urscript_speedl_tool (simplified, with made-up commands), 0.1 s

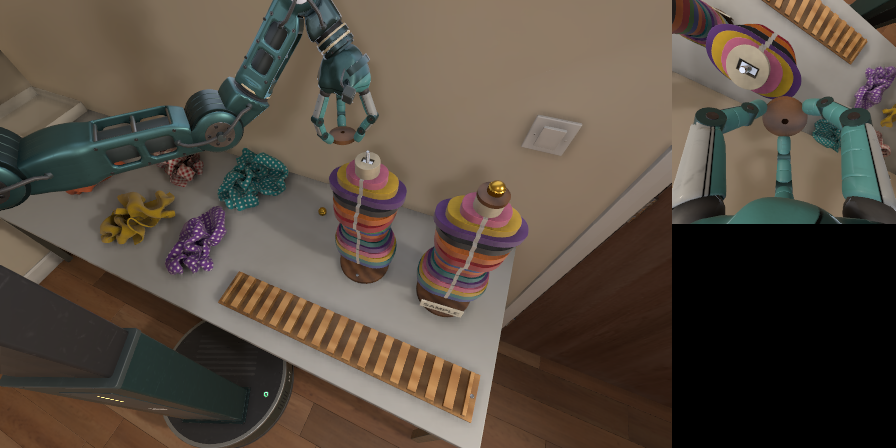R -10 435 534, -4 99 -13, -90 2 43, 50, tips 0 -32 152, 29 17 152, -30 18 152. Base. Camera 1692, -5 82 57, 100 6 0

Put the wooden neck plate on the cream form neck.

speedl(in_tool([0.074, -0.125, -0.050, -0.03, -0.19, -0.07]), a=5)
rq_move(193)
set_thumb([0.000, 0.000, 0.000])
set_index([0.000, 0.000, 0.000])
set_middle([0.000, 0.000, 0.000])
set_base([0.000, 0.000, 0.00])
